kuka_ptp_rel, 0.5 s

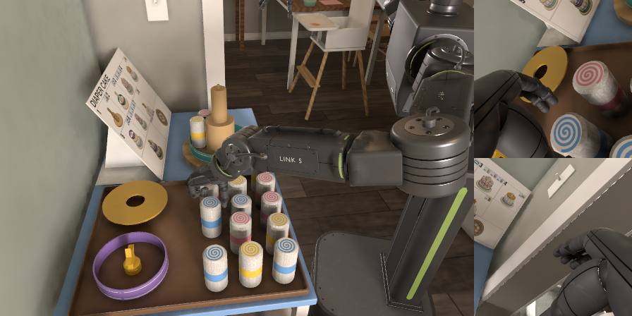R joints 137 71 -111 130 -108 72 -118, 476 -250 1175, 26 0 -97, 97 0 26, 81, tips 13 -10 103, 18 89 104, 3 89 105, -11 90 102, -24 88 86. L joints 95 78 -111 99 83 -38 9, 524 393 918, 0 0 -100, -96 27 0, 61, tips 12 -2 104, 20 -76 105, 6 -76 105, -9 -34 56, -18 -33 50. Torso joints 715. Base. Camera 331 941 1447, 19 -79 -59, -97 -23 0

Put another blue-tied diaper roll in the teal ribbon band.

R: PTP_REL {A1 -0.22, A2 0.12, A3 -0.18, A4 0.21, A5 -0.38, A6 -0.17, A7 0.20}
L: PTP_REL {A1 -1.34, A2 -1.34, A3 -2.26, A4 -1.04, A5 -1.82, A6 3.17, A7 1.41}
L: GRIP(46.4)
L: SET_thumb({thumb_x 0.0, thumb_y -5.4, thumb_z 0.1})
L: SET_index({index_x 0.0, index_y 3.2, index_z 0.1})
L: SET_middle({middle_x 0.0, middle_y 3.2, middle_z 0.0})
SET_torso({t1 2.3})
